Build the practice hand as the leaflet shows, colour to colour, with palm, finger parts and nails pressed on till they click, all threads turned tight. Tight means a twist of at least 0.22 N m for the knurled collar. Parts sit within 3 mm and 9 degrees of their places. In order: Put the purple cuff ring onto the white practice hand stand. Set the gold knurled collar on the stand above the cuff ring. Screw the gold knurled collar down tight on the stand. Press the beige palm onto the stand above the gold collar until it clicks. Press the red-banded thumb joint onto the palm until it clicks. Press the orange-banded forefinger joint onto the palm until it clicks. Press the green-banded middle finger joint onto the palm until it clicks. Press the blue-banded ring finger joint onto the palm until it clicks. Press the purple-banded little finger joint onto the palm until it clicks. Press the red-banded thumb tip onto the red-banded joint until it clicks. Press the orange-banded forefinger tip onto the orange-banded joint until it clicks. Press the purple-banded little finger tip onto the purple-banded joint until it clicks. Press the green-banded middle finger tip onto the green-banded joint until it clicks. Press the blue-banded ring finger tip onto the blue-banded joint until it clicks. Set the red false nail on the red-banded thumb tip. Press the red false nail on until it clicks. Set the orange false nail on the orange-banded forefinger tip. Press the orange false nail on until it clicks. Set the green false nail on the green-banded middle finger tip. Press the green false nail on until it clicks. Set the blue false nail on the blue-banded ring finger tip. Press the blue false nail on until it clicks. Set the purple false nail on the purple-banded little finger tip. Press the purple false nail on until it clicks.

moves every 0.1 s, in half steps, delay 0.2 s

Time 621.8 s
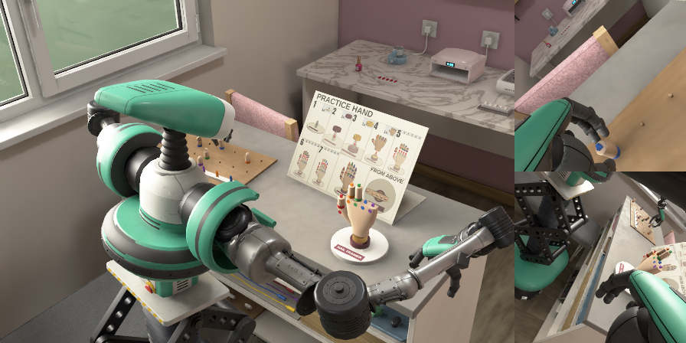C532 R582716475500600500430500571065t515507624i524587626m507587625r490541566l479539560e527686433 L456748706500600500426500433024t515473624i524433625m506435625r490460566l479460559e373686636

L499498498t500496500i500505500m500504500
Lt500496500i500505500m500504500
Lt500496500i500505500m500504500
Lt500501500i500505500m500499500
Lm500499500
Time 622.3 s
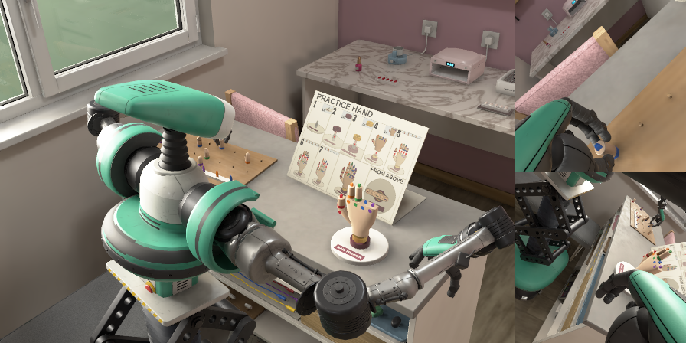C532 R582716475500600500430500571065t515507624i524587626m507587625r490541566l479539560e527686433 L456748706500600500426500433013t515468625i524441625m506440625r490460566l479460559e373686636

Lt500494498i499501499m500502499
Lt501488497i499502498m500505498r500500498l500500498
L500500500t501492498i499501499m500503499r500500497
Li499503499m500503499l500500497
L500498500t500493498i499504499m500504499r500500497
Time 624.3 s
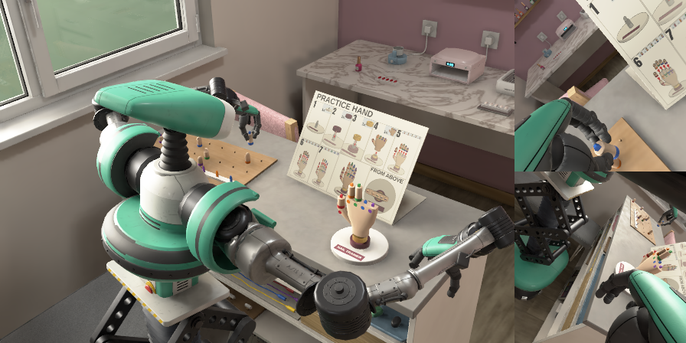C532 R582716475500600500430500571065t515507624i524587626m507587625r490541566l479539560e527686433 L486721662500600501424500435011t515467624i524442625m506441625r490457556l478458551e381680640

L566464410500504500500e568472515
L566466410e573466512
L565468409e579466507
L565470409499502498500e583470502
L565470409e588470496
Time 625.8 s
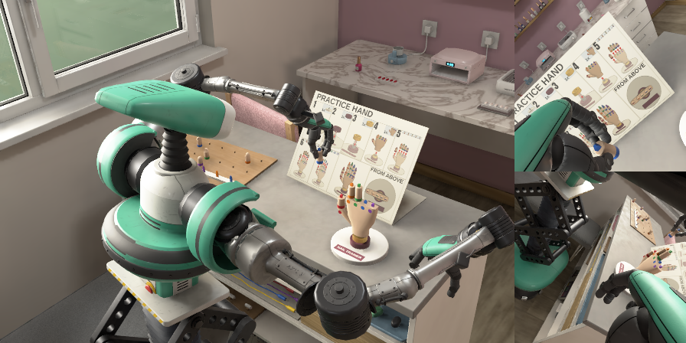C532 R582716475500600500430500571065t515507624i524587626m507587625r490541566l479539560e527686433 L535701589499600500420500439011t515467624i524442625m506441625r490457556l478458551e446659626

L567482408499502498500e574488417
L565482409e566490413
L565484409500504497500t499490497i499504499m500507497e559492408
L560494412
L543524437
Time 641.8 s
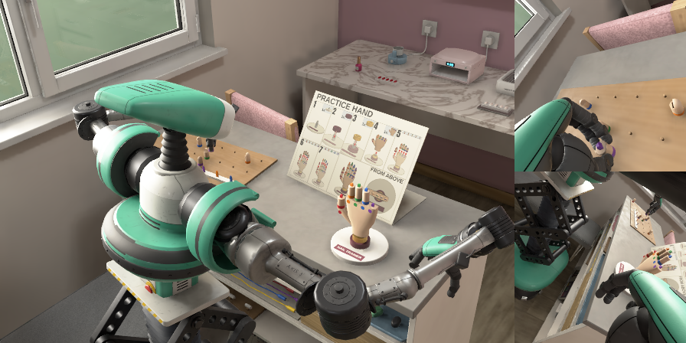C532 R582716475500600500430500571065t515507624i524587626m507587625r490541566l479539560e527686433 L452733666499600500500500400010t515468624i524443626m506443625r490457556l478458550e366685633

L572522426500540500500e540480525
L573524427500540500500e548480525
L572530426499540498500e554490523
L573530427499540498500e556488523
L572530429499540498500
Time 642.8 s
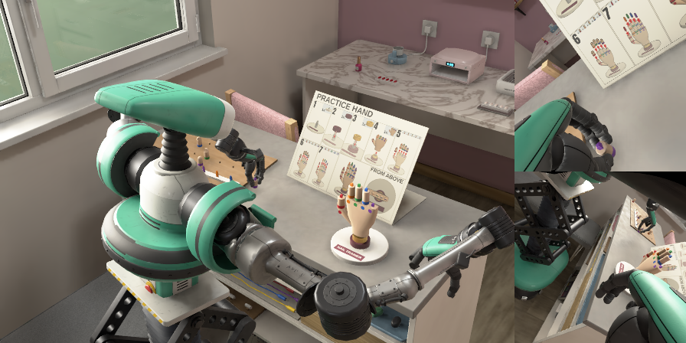C532 R582716475500600500430500571065t515507624i524587626m507587625r490541566l479539560e527687433 L487748630499600500437500422010t515468624i524443626m506443625r490457556l478458550e394680643

L498524501500500500500e504504502
L498514501e501498502
Le503498500
hold
hold
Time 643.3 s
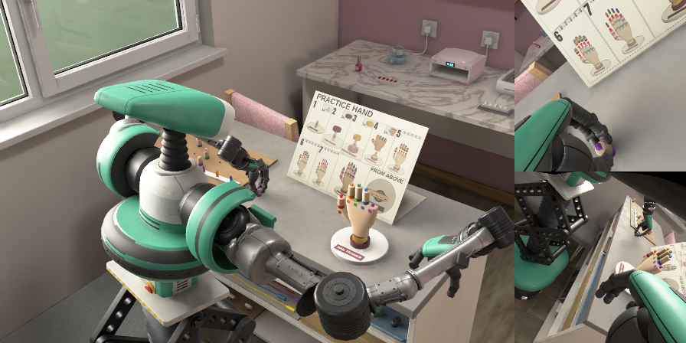C532 R582716475500600500430500571065t515507624i524587626m507587625r490541566l479539560e527687433 L488753629500600500437500423010t514467624i524443626m506443625r490457556l478458550e396680644

hold
Lt501494499i499504499m500502500
Lt499500500i500501500m500501500
Lt500501500i500499500m500499500
Lt500501500i500498500m500498500
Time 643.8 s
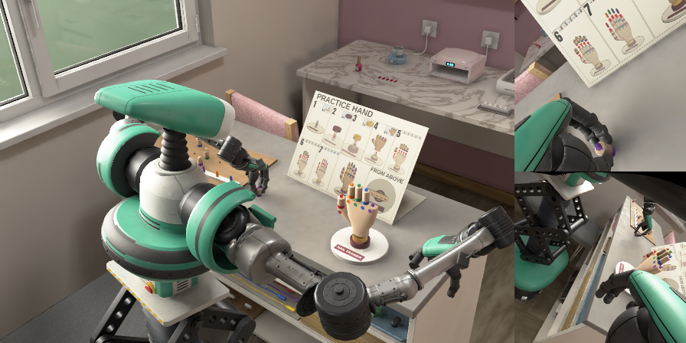C532 R582716475500600500430500571065t515507624i524587626m507587625r490541566l479539560e527687433 L488753629500600500437500423011t514468625i524443626m506442625r490457556l478458550e396680644

Lt500502500i500497500m500497500
L500502500t500502500i500497500m500497500
Lt501508500i499489499m500492500r500501504l500501503
Li499489499m500491500r500501503
Lt501504499r500502507l501502506
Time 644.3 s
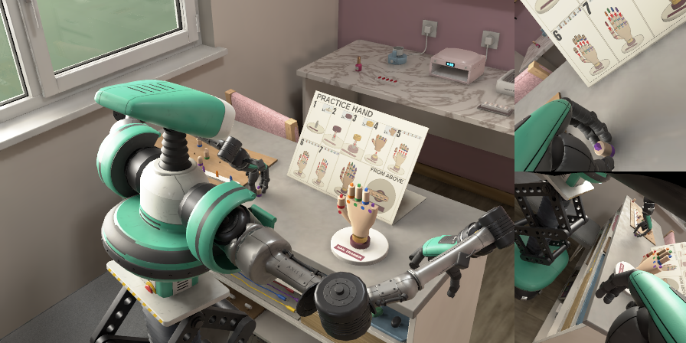C532 R582716475500600500430500571065t515507624i524587626m507587625r490541566l479539560e527687433 L488753629500600500437500423020t514473625i524437626m506437625r490457557l478459551e396680644

Lt500501500i500497500m501496500r500500504l501501503
Lr500499503
Lr500500502l500500502
L500486500r500500502
L500464500
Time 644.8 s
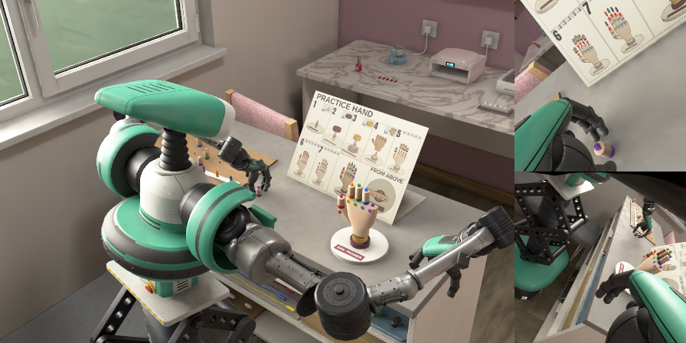C532 R582716475500600500430500571065t515507624i524587626m507587625r490541566l479539560e527687433 L488753629500600500437500423033t515477625i524429625m507430625r490458563l478460556e396680644

L500452500500492500500r500501501l501500502
L500460500500480500500r500501501
L500474500500470500500
L501488502500464500500r500501501
L503494500500460500500
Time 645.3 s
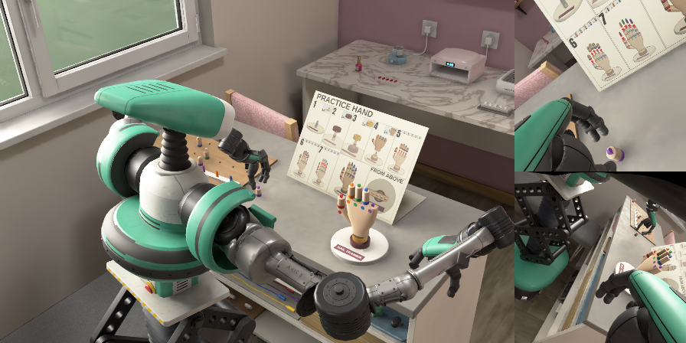C532 R582716475500600500430500571065t515507624i524587626m507587625r490541566l479539560e527687433 L487745629500600500447500415033t515477625i524429625m507430625r490459565l479461559e397678644

L500498500500460500500
L500496500500462500500e546492499
L500498500500462500500
L501496502501460502500
L501498502501460502500
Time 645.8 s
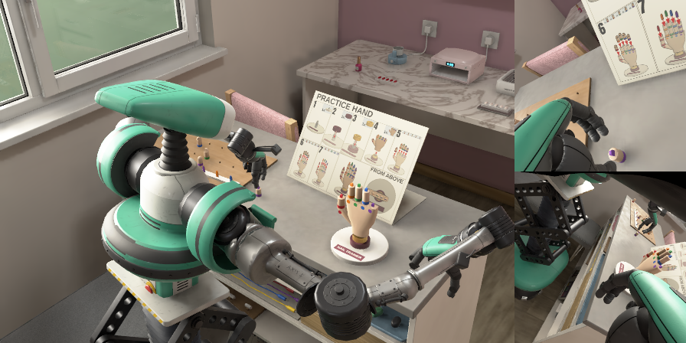C532 R582716475500600500430500571065t515507624i524587626m507587625r490541566l479539560e527687433 L488744629500600500479500402033t515477625i524429625m507430625r490460566l479461559e408677644

L500498500500462500500
L500498500500462500500e536500496
Re500496497 L500496500500460500500
L500496500500460500500
L500498500500462500500e534496493
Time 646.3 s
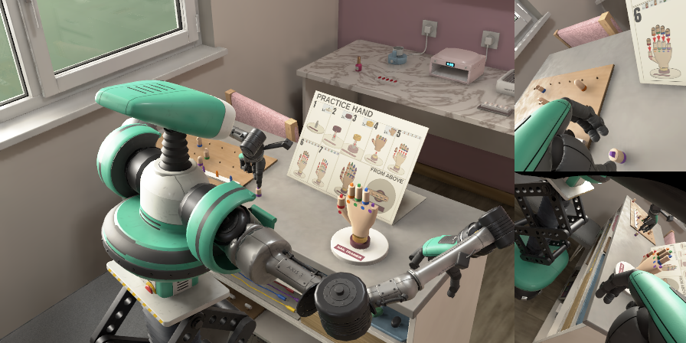C532 R582716475500600500430500571065t515507624i524587626m507587625r490541566l479539560e527687433 L488743629500600500515500401033t515477625i524429625m507430625r490460566l479461559e417677643

L500500500500462500500e533480491
L501496502500462500500e535468487
Re499494498 L501494502500460500500e532460487
L498498501500460500500e531470485
L500494500500462500500e527472486
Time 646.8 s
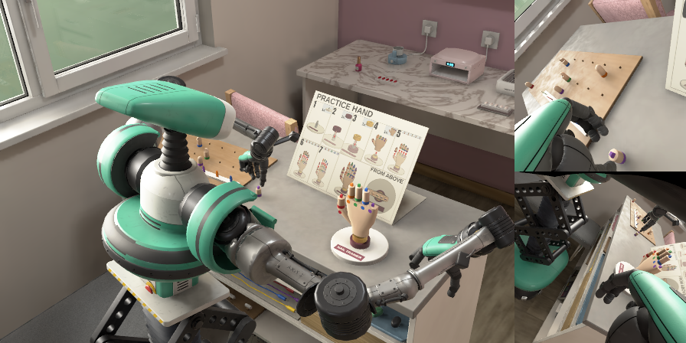C532 R582716475500600500430500571065t515507624i524587626m507587625r490541566l479539560e527687433 L488743629500600500548500412033t515477625i524429625m507430625r490460566l479461559e426672641

L498500501500462500500e523480488
L501502502500462500500
L500520500500468500500
L500542500500482500500
L498550501500492500500
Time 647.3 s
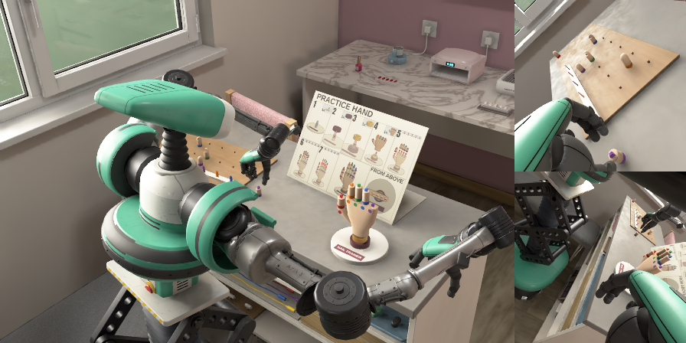C532 R582716475500600500430500571065t515507624i524587626m507587625r490541566l479539560e527686433 L488744629500600500574500433033t515477625i524429625m507430625r490460566l479461559e432668638

L498542501
L498526501
L499512498
hold
hold
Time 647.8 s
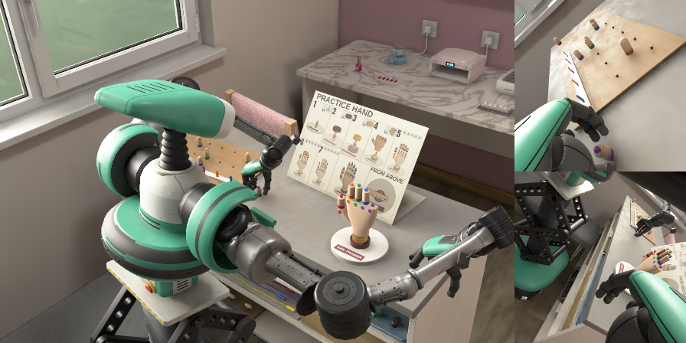C532 R582716475500600500430500571065t515507624i524587626m507587625r490541566l479539560e527686433 L488753629500600500577500436033t515477625i524429625m507430625r490460566l479461559e434673638

hold
L496500498
L494502495
L494502495
hold
hold
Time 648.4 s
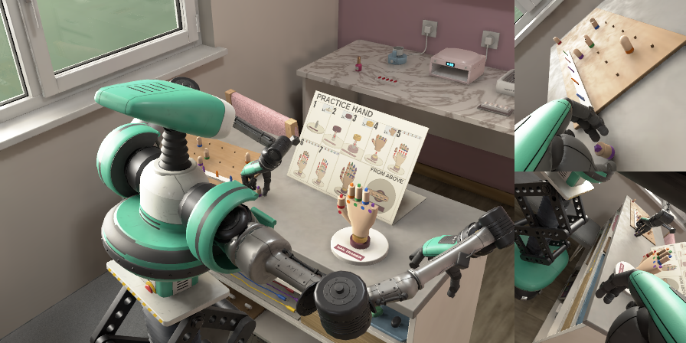C532 R582716475500600500430500571065t515507624i524587626m507587625r490541566l479539560e527686433 L487753628500600500577500436033t515477625i524429625m507430625r490460566l479461559e433673638

hold
Lt500494500i500505500m500505500
hold
Lt500494500i500505500m500505500
Lt500495500i500505500m500505500
Lt500495500i500505500m500505500
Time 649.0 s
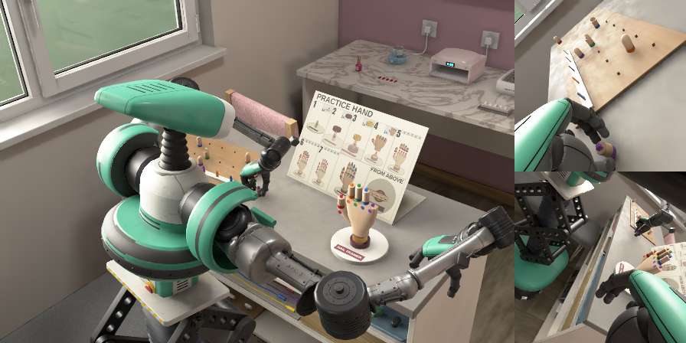C532 R582716475500600500430500571065t515507624i524587626m507587625r490541566l479539560e527686433 L487753628500600500577500436022t515471625i524434625m507434625r490460566l479461559e433673638

Lt500495500i500506500m500505500
Lt500495500i500506500m500505500
Lt500499500i500501500m500505500
Lt500497499i500502499m500501500
Lt501492497i499504498m500502498r500500499l500500499
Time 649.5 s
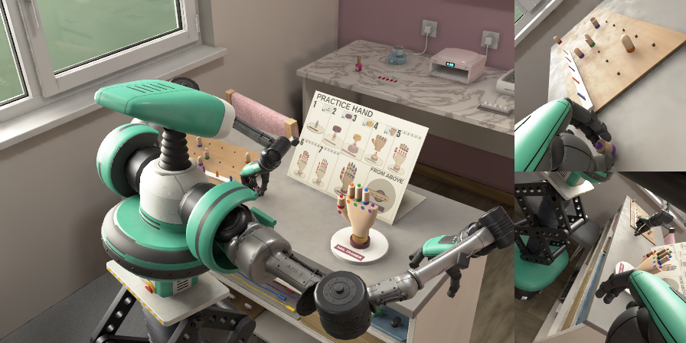C532 R582716475500600500430500571065t515507624i524587626m507587625r490541566l479539560e527686433 L487753628500600500577500436012t515467625i524440626m507441626r490460566l479461559e433673638

Lt501487496i499506498m499503498r500500497l500500497
Lt501490497
Lr500500497l501500497
Lr500500497
L500492500l501499498
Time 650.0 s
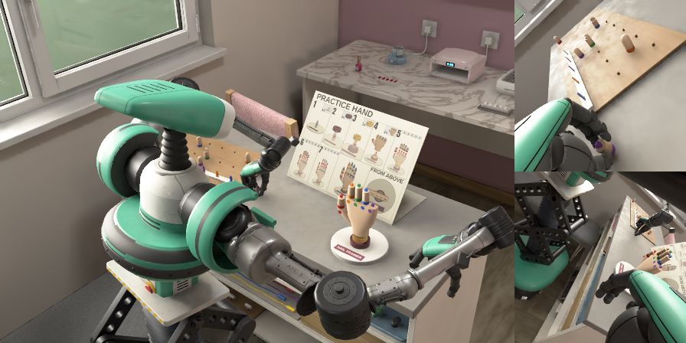C532 R582716475500600500430500571065t515507624i524587626m507587625r490541566l479539560e527686433 L487753628500600500577500436010t515466624i524440626m506441625r490460563l479461556e433673638

L500478500t501490497r500500497l500500498e500486497
L505460496500502500500m500504498l500500498e499476496
L513446488500508500500i499506498r500499497l500500498e501464492
Re498500501 L527436473500518500500i499507498l500499498e516448478
L546430454500528500500r500499498e531440468
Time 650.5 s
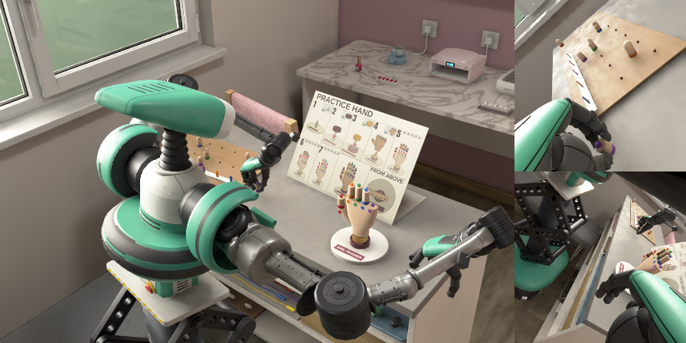C532 R582716475500600500430500571065t515507624i524587626m507587625r490541566l479539560e527686433 L488746627500600500575500434010t515466624i524440626m506441625r490460559l479460553e433669637

L558428444500536500500t502489497r500499498l500499499e543434454
L563430440500538500500l500499499e541438451
L563430440500538500500i498507498r500499499e537440446
L561430441500538500500e531448448
L564428442500538500500r499498499
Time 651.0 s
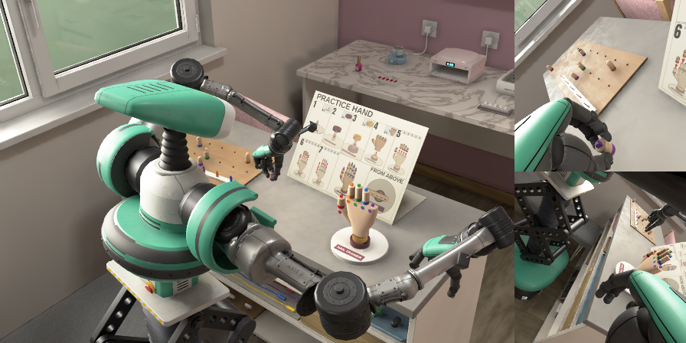C532 R582716475500600500430500571065t515507624i524587626m507587625r490541566l479539560e527687433 L502729613500600500552500415010t515465624i524440626m506441625r490459556l478458551e442653626

L564430439500538500500
L565436436500538500500t502488496i498508497m500504498
L566440435499540498500
L568446434499540498500e532484452
L568450437500538497500e533486449
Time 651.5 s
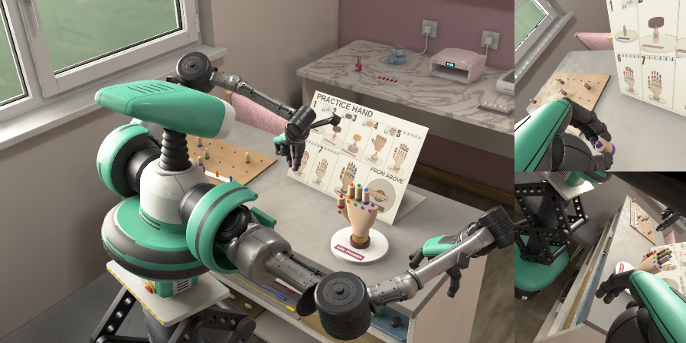C532 R582716475500600500430500571065t515507624i524587626m507587625r490541566l479539560e527687433 L518712597499600500520500402010t515465624i524440626m506442625r489457556l478458551e451646614

L564458439502538499500e529492455
L558468444502540499500
L553474447500540500500e526516479
L553480450499538498500e532534489
L553484450499538498500e531540492
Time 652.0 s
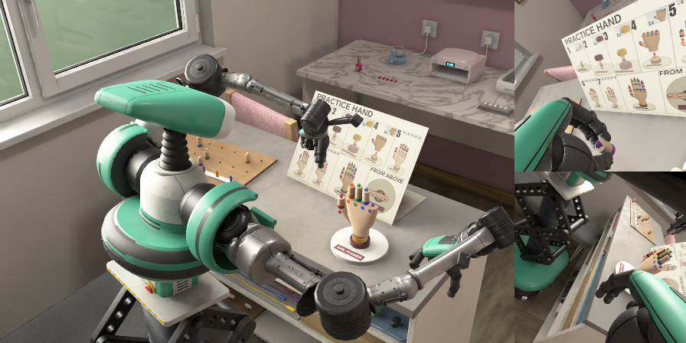C532 R582716475500600500430500571065t515507624i524587626m507587625r490541566l479539560e527687433 L534702581499600500484500401010t515465624i524440626m506442625r489457556l478458551e459645603

L554488449500540497500e527528483
L556490447502540499500
L558490444502538499500
L560490442500538497500
L561490441499540498500
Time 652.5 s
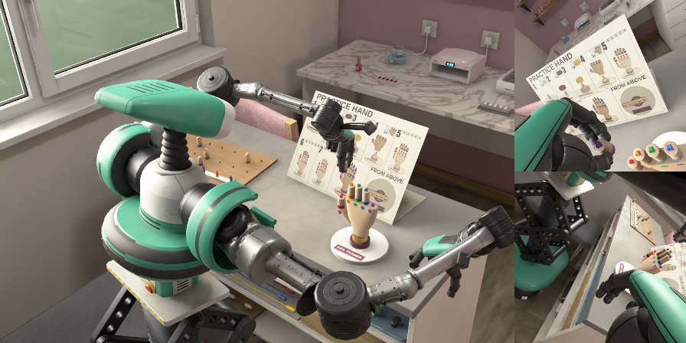C532 R582716475500600500430500571065t515507624i524587626m507587625r490541566l479539560e527686433 L548698567499600500451500413010t515465624i524440626m506442625r489457556l478458551e467652596

L559496445499538498500
L553506450500536497500e520514459
L539528462500528497500
L522554479
L510568493499504498500e516540508
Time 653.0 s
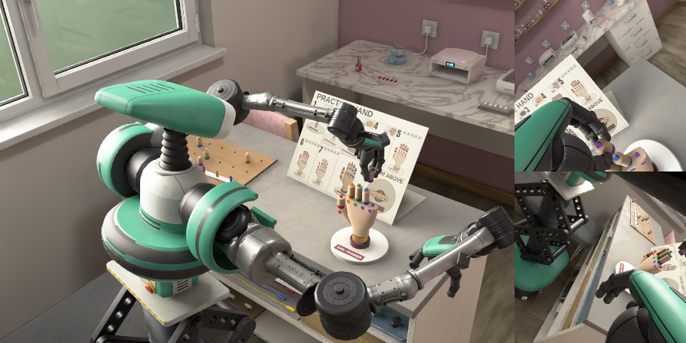C532 R582716475500600500430500571065t515507624i524587626m507587625r490541566l479539560e527687433 L561699553499600500426499432010t515465624i524440626m506442625r489457556l478458551e472657585

L502558499e512540516
L500536500t501488497m500504499e506532515
L498516501
hold
L500498500
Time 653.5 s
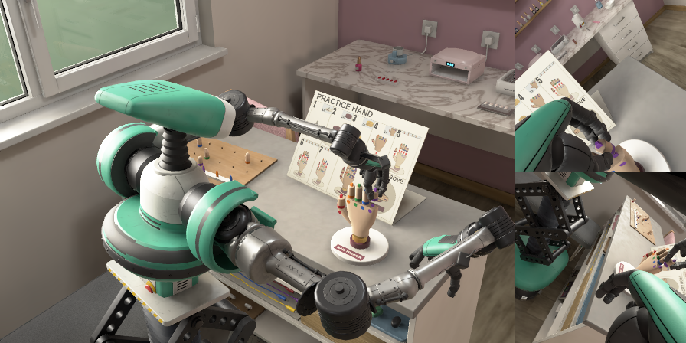C532 R582716475500600500430500571065t515507624i524587626m507587625r490541566l479539560e527687433 L562711552500600499425499434010t514465625i524440626m506442625r489457556l478458551e475665588

hold
hold
L497502500499498498500t502482494i498511497m500507497r500500501
L496504501499494498500t503478491i498514495m500509495
L496504501498494497500t503478491
L496504501498494497500r500500499
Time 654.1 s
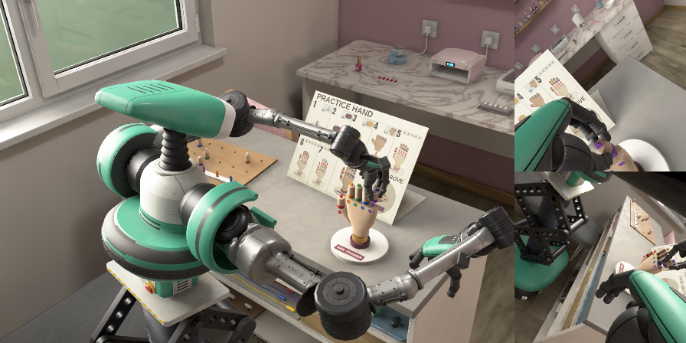C532 R582716475500600500430500571065t515507624i524587626m507587625r490541566l479539560e527687433 L562711552501600499426500433009t514465625i524440626m506442625r490457556l478458551e474665588

L497506500
L497506500
L499506498
L500506500
L500508500
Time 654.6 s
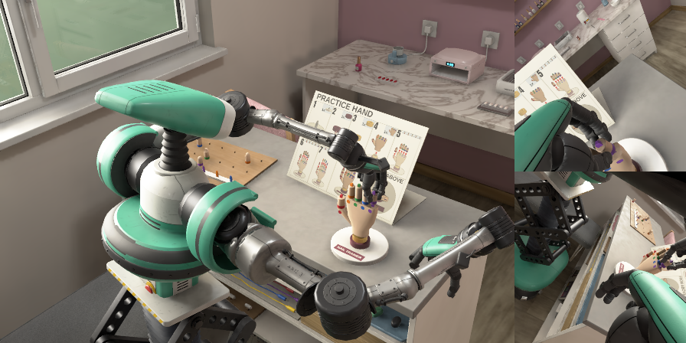C532 R582716475500600500430500571065t515507624i524587626m507587625r490541566l479539560e527687433 L562713552502600498428500430009t514464624i525441626m506442625r490457556l478458551e474665589

L500506500
L500506500
hold
hold
L499506498500494500500
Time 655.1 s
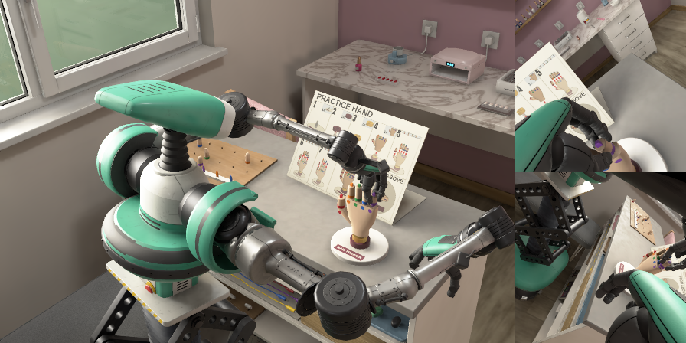C532 R582716475500600500430500571065t515507624i524587626m507587625r490541566l479539560e527687433 L562714552502600498428500430008t514464624i525441626m506441625r490457556l478458551e475666589

L497510500500488500500e504512492
L499514498e505520496
L499518498e506522501
L499520498t505479492i496514494
L499520498
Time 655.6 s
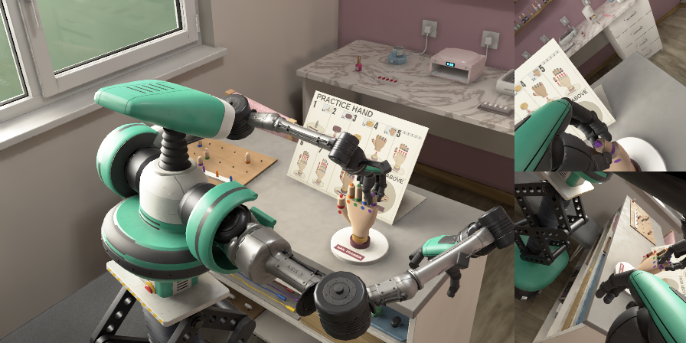C532 R582716475500600500430500571065t515507624i524587626m507587625r490541566l479539560e527686433 L562715552503600498432501426008t514464624i525441626m506441624r490457556l478458551e475668588

L500520500
L500518500
hold
L499516498
L499510498t503478491i498513496m499510496
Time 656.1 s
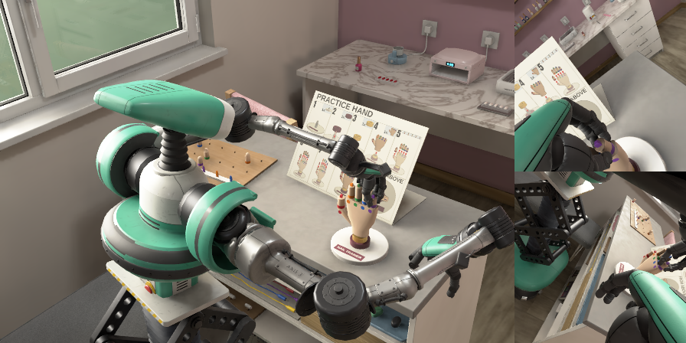C532 R582716475500600500430500571065t515507624i524587626m507587625r490541566l479539560e527687433 L562716552503600498432501426009t514464624i524440625m506442624r490457556l478458551e476669588

L500504500
L500502500
L498498501
hold
L498500501500498500500
